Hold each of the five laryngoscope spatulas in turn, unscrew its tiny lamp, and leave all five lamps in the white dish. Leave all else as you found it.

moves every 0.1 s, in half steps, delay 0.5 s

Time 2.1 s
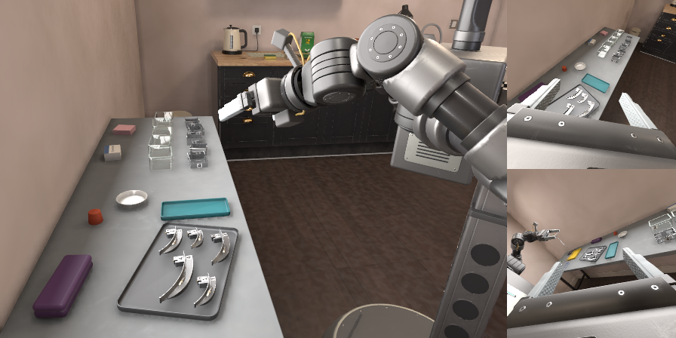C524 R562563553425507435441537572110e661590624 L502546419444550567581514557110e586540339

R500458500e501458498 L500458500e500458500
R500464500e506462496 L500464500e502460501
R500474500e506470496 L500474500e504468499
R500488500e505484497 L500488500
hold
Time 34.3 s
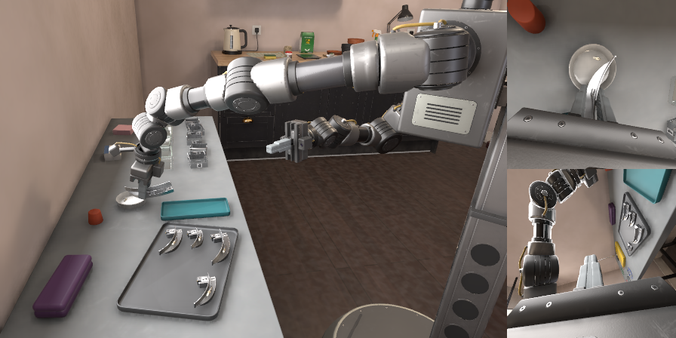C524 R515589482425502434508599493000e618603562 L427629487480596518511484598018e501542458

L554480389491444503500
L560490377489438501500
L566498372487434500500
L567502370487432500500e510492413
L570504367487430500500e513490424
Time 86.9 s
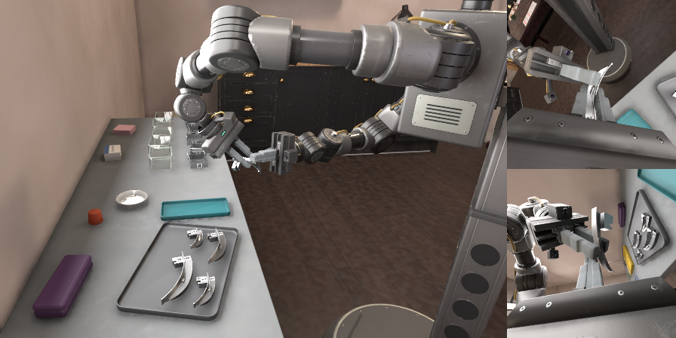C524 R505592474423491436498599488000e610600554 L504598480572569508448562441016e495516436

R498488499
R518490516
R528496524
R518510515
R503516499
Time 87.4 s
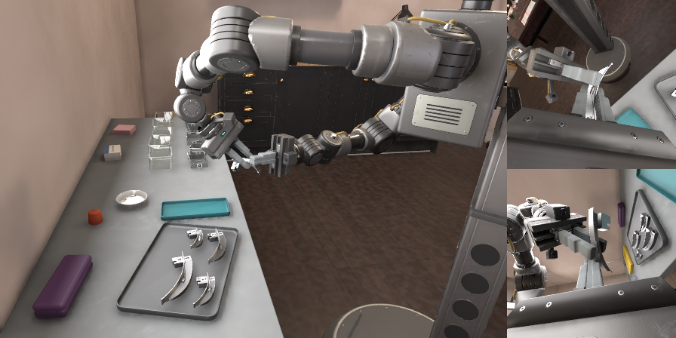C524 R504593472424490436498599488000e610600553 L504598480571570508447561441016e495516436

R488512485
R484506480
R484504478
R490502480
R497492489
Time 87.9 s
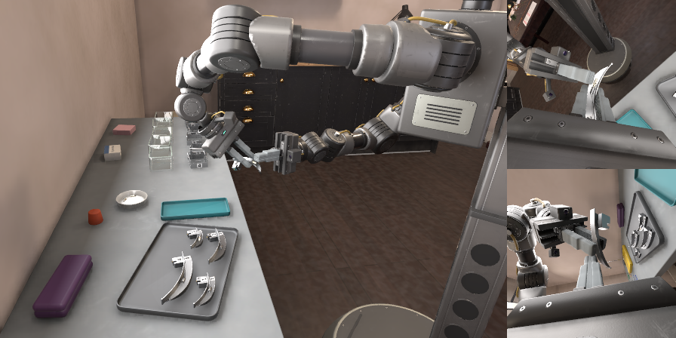C524 R507593475424491436498599488000e612601555 L504598480572569508448561441016e495516436

R508486501
R530484525
R547488543
R540494537
hold
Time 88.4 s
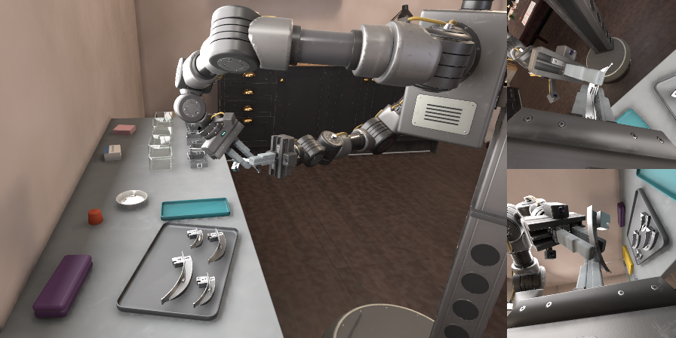C524 R504593472423491436498599488000e609600552 L504598480571570508447561441016e495516436

hold
hold
hold
R506498508 L493502502499508504500
R512498515498498499500 L484504505495520509500
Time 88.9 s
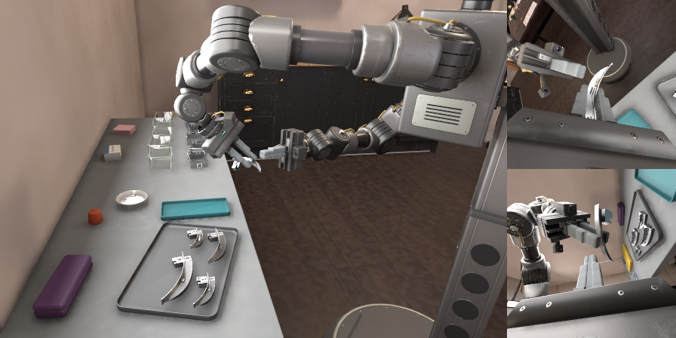C524 R511591478423491436498599488000e615602558 L504598480572569508448562441016e495516436

R517500518498496499500 L470506507493534515500
R518500521496496499500 L461508508492544518500
R516498520496496499500 L451508507490554522500
R514498515498496499500 L443510506491562527500
R508498509 L441512506493566527500
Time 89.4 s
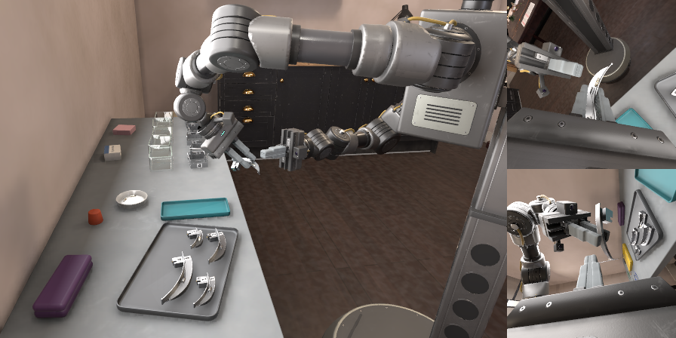C524 R512591478424491436498599488000e616603560 L503598480570571504443560444016e496515441

L444514504496566526500
L442516502499566523500
L437516504500564519500
L437516506501566515500
L437518506503568516500
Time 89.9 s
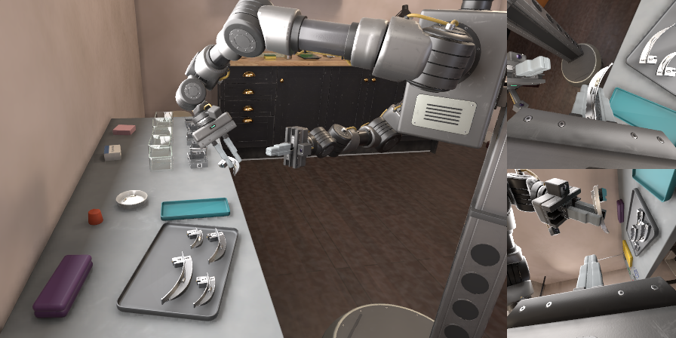C524 R515590483426490434500599486000e618603564 L492600482553581474416545469016e501511466

L437520506506568515500
L435520504506568513500
L436520502508568509500
L436520502508568507500e480494460
L436524502507568504500e473510447
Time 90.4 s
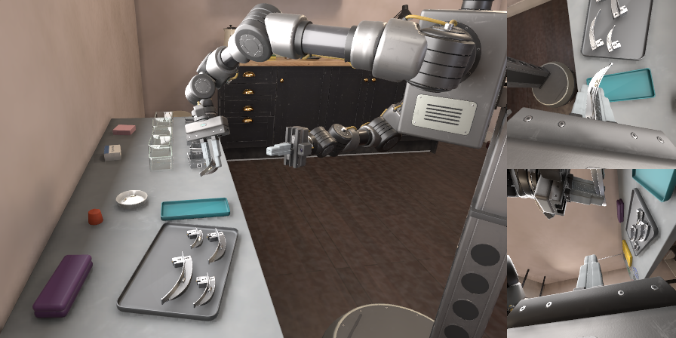C524 R515590483426490434500599486000e619603565 L477604483519587454407530519016e507515479

L434526501507568504500e472518440
L434526501506568502500e473522436
L434524501506566502500e473528430
L434526501504568501500e474534426
L430528500504568501500e477536429
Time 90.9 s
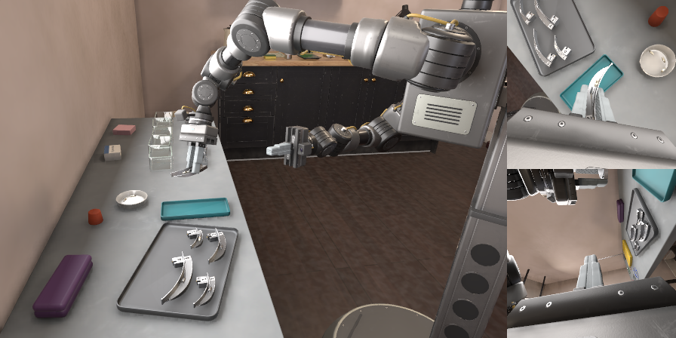C524 R515590483426490434499599486000e619603565 L462609484485589458431521569016e505512475

Re497504501 L428530501503570499500e482540433
L428530501503570499500e489540439
L432526501502566501500e492540449
L441524499502558501500e496538463
L454518499502544501500
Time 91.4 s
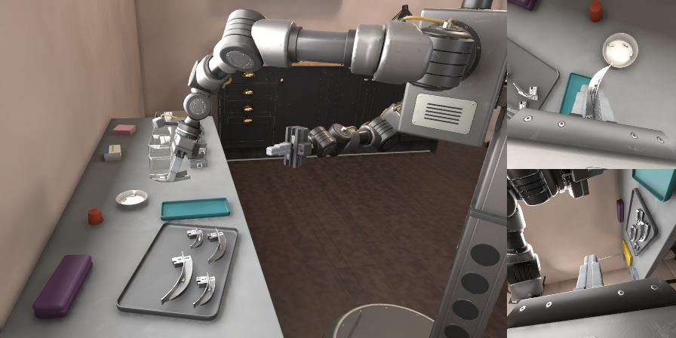C524 R515590483426490434500599486000e619603565 L445616484465590476480518596016e499518460

L466516501502532501500
R502498501 L480508502502520501500
hold
hold
L501498498
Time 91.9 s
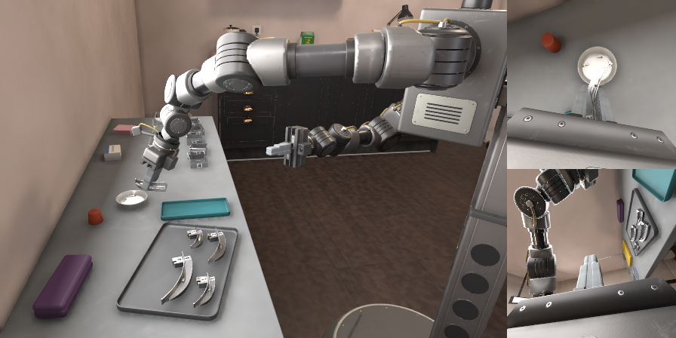C524 R515591483426490434500599486000e619602565 L428623484459591499535517592016e497530448

hold
L500504500502498494500
L501512503503498486500
L501516503504498480500
L503514503504498482500
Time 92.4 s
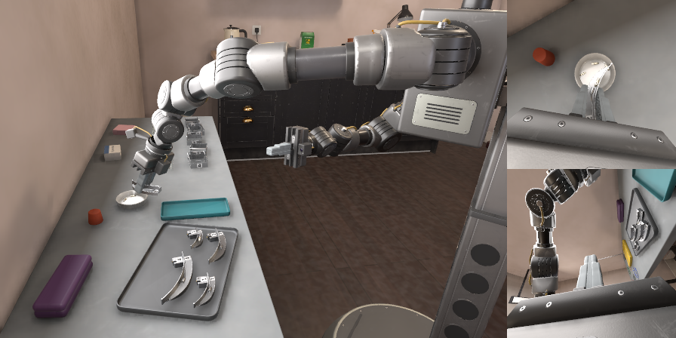C524 R516590483426490434500599486000e619603565 L426624484459591504543516589016e497531447

L501512503511498485500
L501510503521496482500
L502510501528496480500
L501508503529496482500
L500506500522496486500
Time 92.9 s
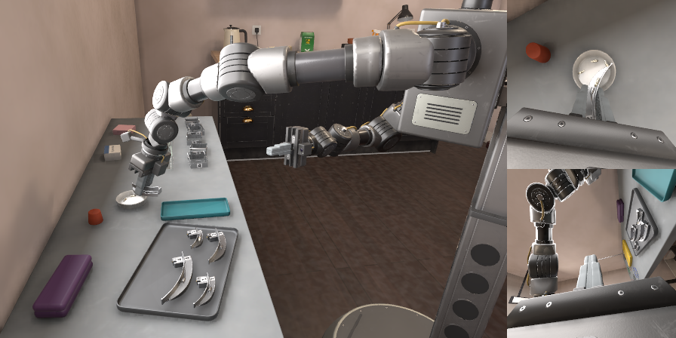C524 R515590483426490434500599486000e619603565 L426627484469595505543509590016e498535454

hold
hold
L499498502502500501500
hold
L501500498
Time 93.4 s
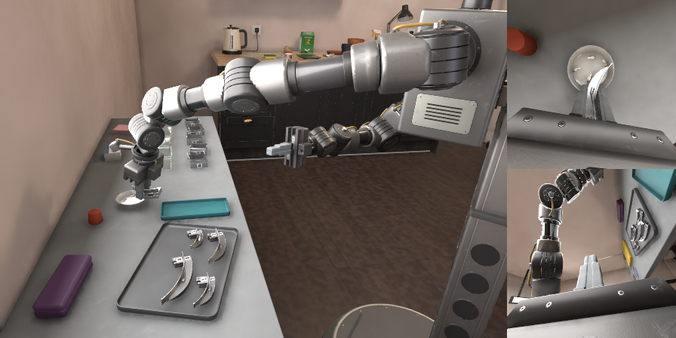C524 R515590483426490434500599486000e619603565 L426629485482596524540485591016e501543456

hold
hold
L503472499500498500500
L504450493498492499500
L514450477496476501500
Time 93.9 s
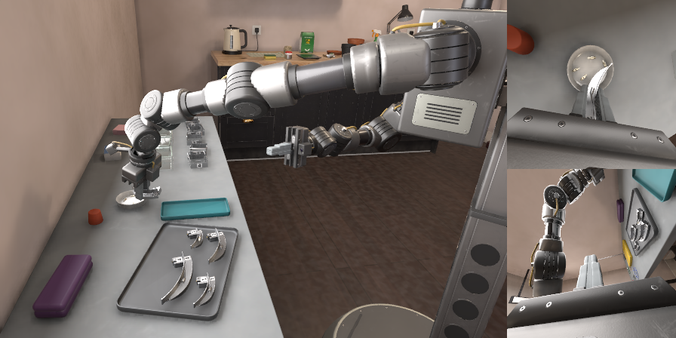C524 R516590483426490434500599486000e619603565 L426629485483595526539483590016e501544457

L525468464494460500500
L528478453493446502500
L533486446491438501500
L536494442491434501500
L539498439491432503500
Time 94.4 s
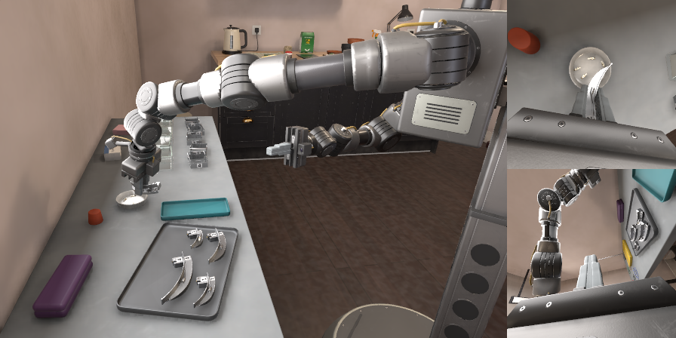C524 R515590483426490434500599486000e619603565 L426624484482595524536483592016e499539453

L540502437489430503500
L542504436489430501500
L542504436489428501500
L544504437489428501500e501502498
L546504437489428501500e497490509
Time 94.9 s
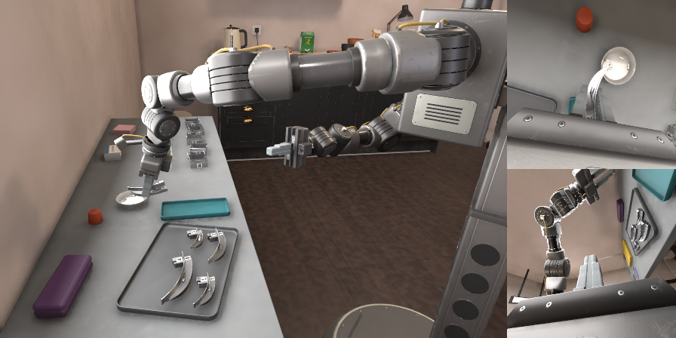C524 R516590483426490434500599486000e619603565 L435620470472596504482491598016e496533427

L546506437489428503500e494480517
L546506439489430503500e496476518
L545508441489432501500e498478518
L542512444491434501500e498484518
L541520448491438501500e498496518
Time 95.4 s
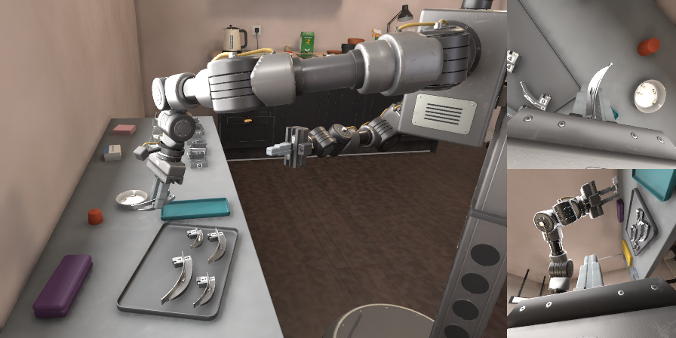C524 R515590483426490434500599486000e619603565 L445621456475595481433497574016e496534424

L532534462493454502500e497508522
L517550480496474501500e503522522
L506554494
L501542498500498500510
L500524500500500500504
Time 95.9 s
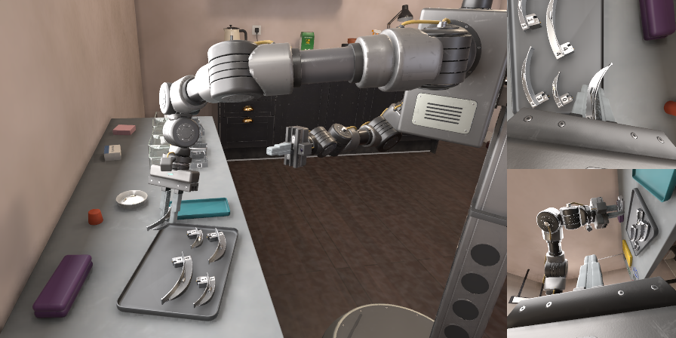C524 R516590483426490434500599486000e619603565 L456624440491592461402500520016e496529428

hold
hold
hold
L500500500
hold
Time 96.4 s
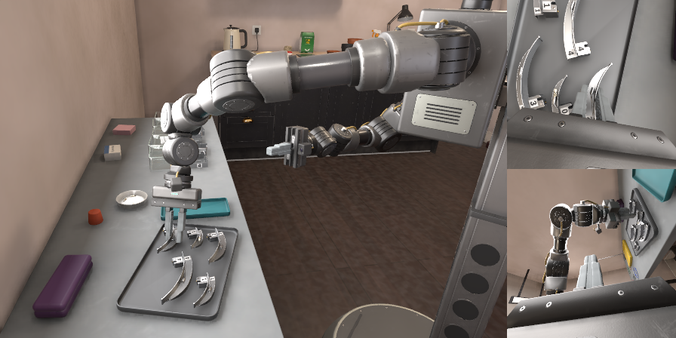C524 R515590483426490434500599486000e619603565 L459634437496591459400500509016e496535432

hold
L500494500
L500470500
L501444503502506501500
L506440506503526499500
L513456513503552497503
L515476518504570495500
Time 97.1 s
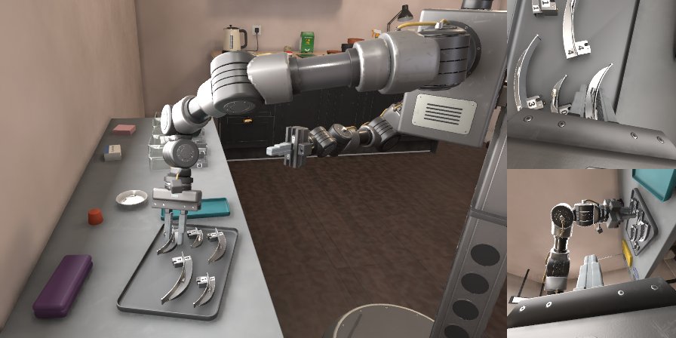C524 R516590483426490434500599486000e619603565 L459634437496591458400500509020e496536433

L516492520506576496505e503472453
L518500523506578496500
L518502523506578496500
L518502521506574496500
L518502521506566496500
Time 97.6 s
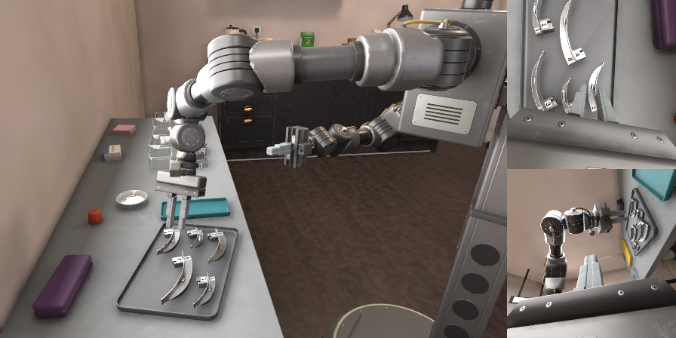C524 R516590483426490434499599486000e619603565 L460623440486592463408501538023e496526423

L514502515503550497500e510506457
L509504511503536497500e510512465
L504514506
L501522503
L499518502500500500500
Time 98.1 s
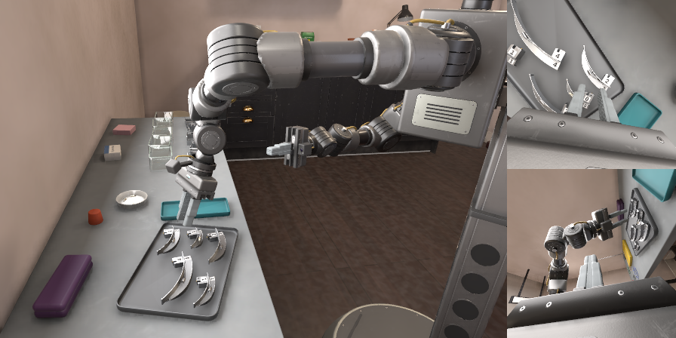C524 R516590483426490434499599486000e619603565 L464624444472594480445501583025e497522413

L500512500
hold
hold
hold
L501512498502502501500
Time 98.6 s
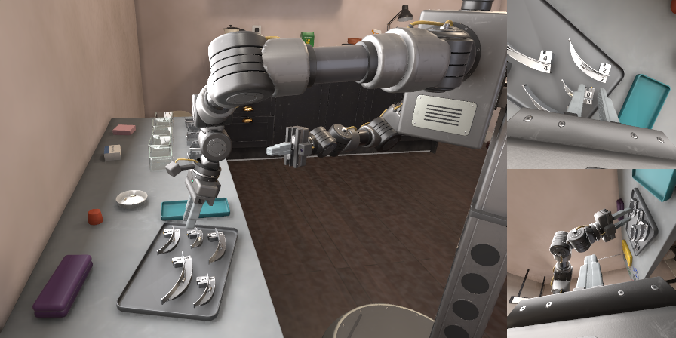C524 R515590483426490434500599486000e619603565 L466627446470595488464500593025e499525407

L501522498502504501500
L501530496
L500526500
L502522501
L501516503
L500510500
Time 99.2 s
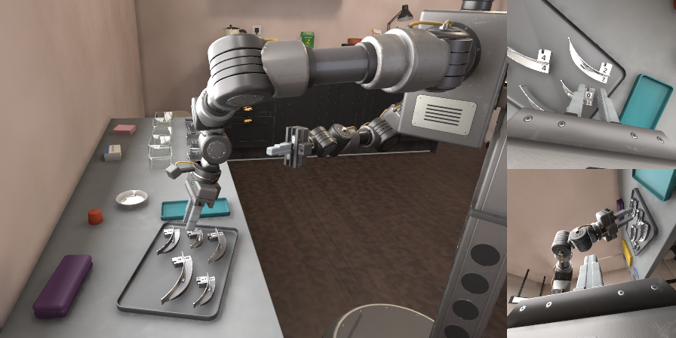C524 R516590483426490434500599486000e619603565 L466628446470595488464500593025e499526407

hold
hold
L500502500500500500475
hold
hold
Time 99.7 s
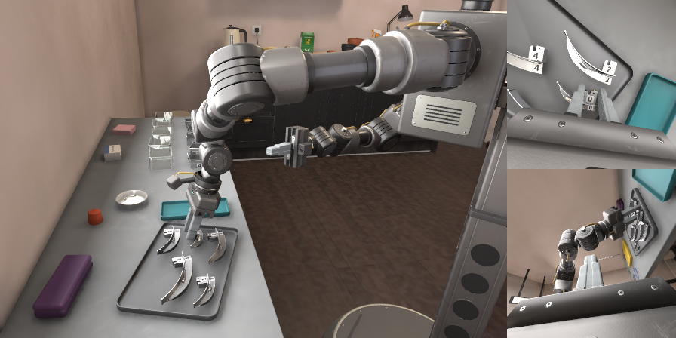C524 R516590483426490434500599486000e619603565 L466634446470595489465500594025e499530408

hold
hold
hold
L500474500
L501442503
L513410517500490500500e496448499
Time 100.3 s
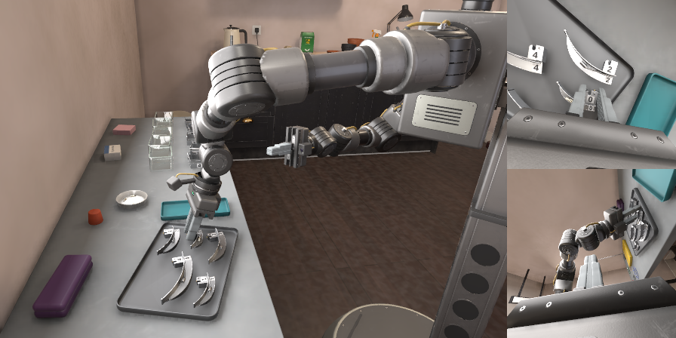C524 R516590483426490434499599486000e619603565 L466635446470595489465500594021e499530408

Re500496500 L532398536499476497500e490442528
L552400559499460496500e484436566
L566416573500450487500e483432594
L571434577503446478500e489432591
R500500500497500501500 L574448575509446467500e496440575
R497504497491500509500 L570464568516452459500e501458536
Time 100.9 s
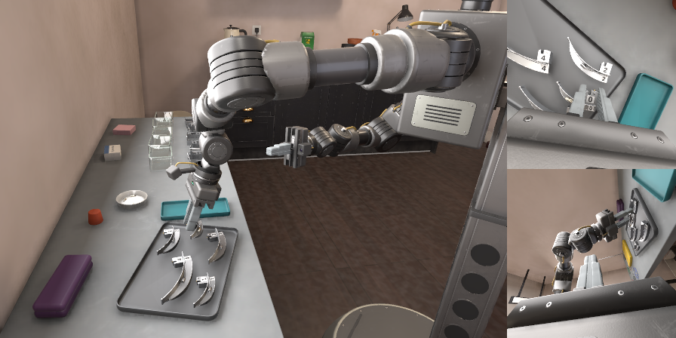C524 R515590482426490434500599486000e619603565 L467625447470595489463499593021e499525406

R494510492486500516500 L564478559522458454500e501488503
R484506486489500513500 L558486553528464453500e501512471
R476502477 L551494549533468452500e501534458
R471498473 L542496539530476460500e503540459
R473500474 L530498529523482470500
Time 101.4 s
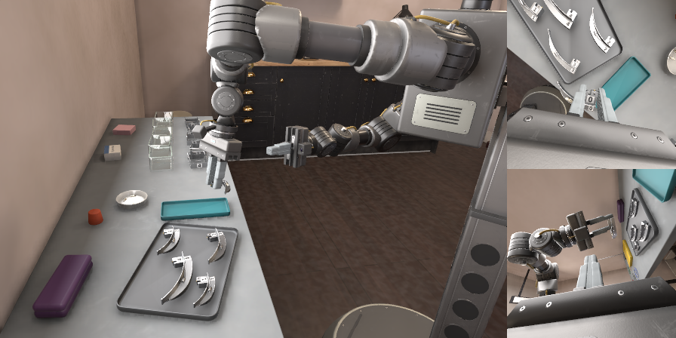C524 R515590483426490434499599485000e619603565 L482606464488598483430504572021e496509423

R482498484 L518498516512490483500
hold
hold
hold
L500500500
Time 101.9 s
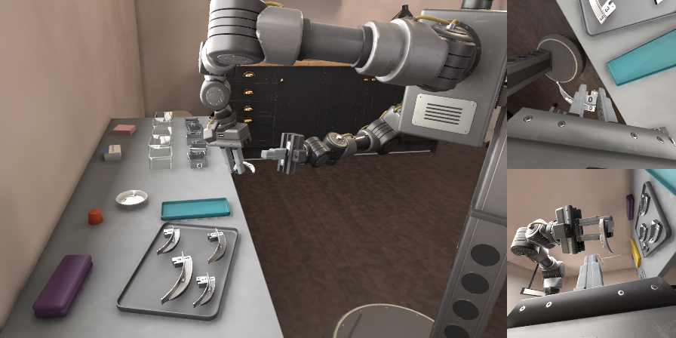C524 R511591479427479435492597479000e616603558 L495603476527596507417520552021e497511418

L500500500
R498500499
R490502499
R480504496
R483506494
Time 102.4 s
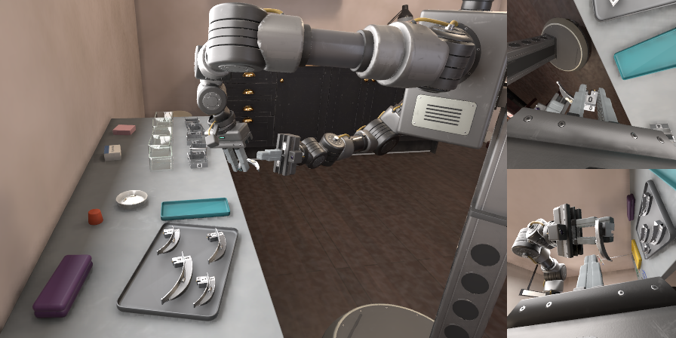C524 R509591477427479435492597479000e614602556 L498602478534593513416523549021e497514416

R489508494
R494514494
R491516491499500502500
R485522487
R482526484501500498500
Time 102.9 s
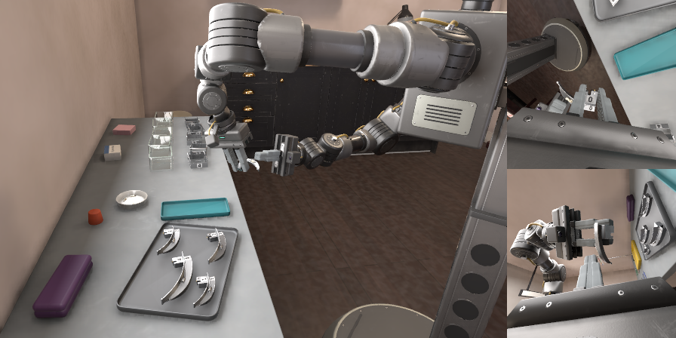C524 R507592476427480435492597479000e612602555 L498602479534593513416523549021e497514416

R480526485
R480526489e480484485 L511490506502500494500
R480524489e479482489
R483520494e481486494
R491508501e492494506
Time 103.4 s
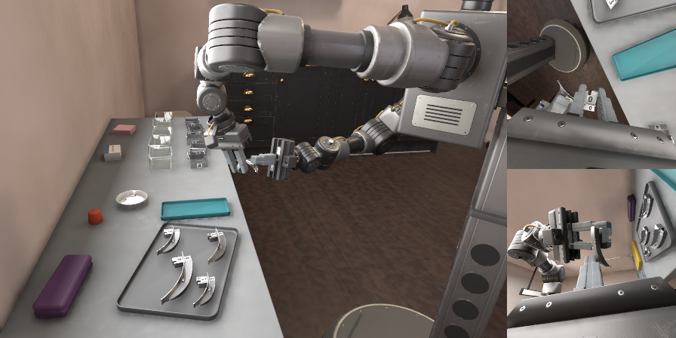C524 R505594474428477435490597478000e610601552 L497603478532594513416522549021e497514416

R499492508
R504482512
R508478515
R518486521
R529496527
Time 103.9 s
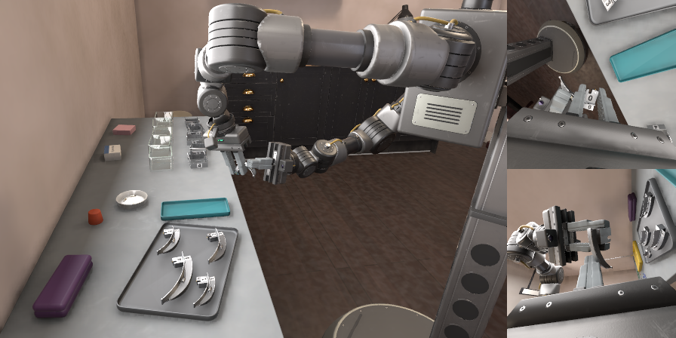C524 R502595472428477435489597477000e607598550 L496604478530594513415520549022e497514416

R525504521
hold
hold
hold
hold
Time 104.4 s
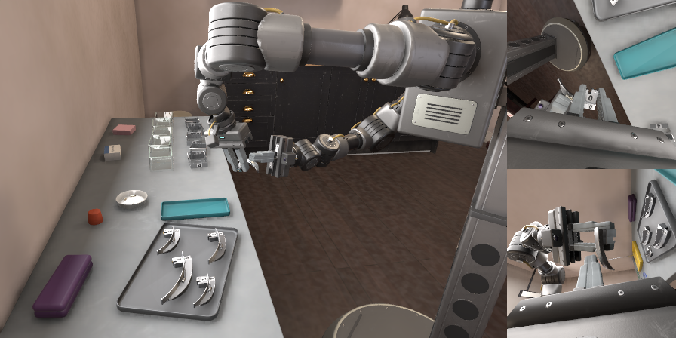C524 R504591475427479435491597479000e609599554 L498602479534593514416523549021e497514416

R494510494504500499500
R488518485506500500500
R479512476
R473500472503500499500
R483492482
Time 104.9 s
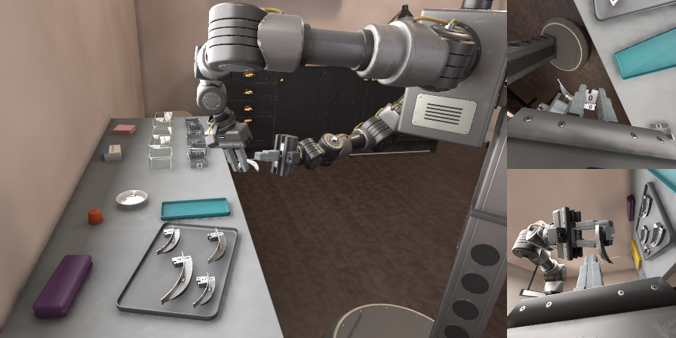C524 R507592477427479435491597478000e611600557 L497602478534593514416523549021e497514416

R501488498
R518492515
R528498524
R518510516
R500516500
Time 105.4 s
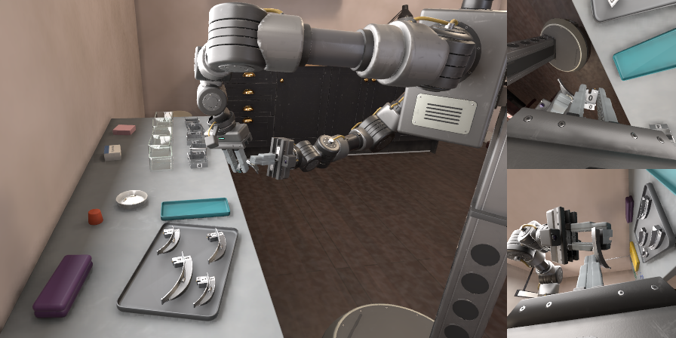C524 R504593473427480434491598481000e608599553 L497603478533593513416523549021e497514416

R481510481
R472500472
R483492482
R500488500
R518492516
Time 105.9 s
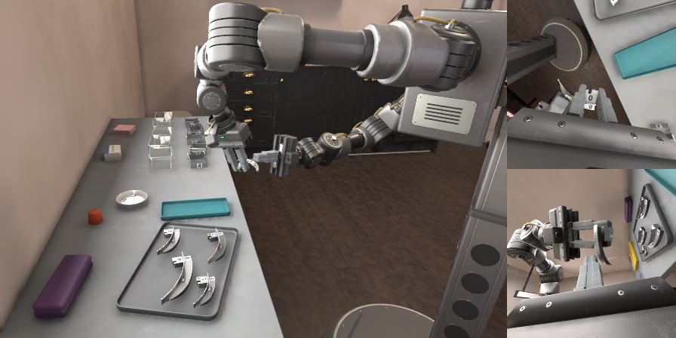C524 R507593476427482434492598482000e610600557 L498602479534593514416523549021e497514416

R525498525
R518510515
R500516500
R481510481
R473500474
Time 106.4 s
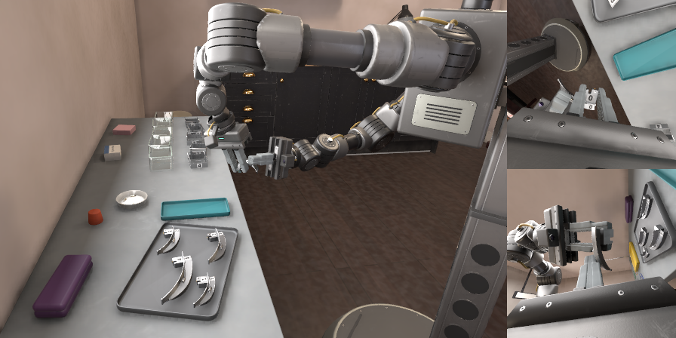C524 R503592473427482434492598482000e607598553 L497603478534593514416523549021e497514416

R482492484
R500488500
R518492516
R526498523
R518510515
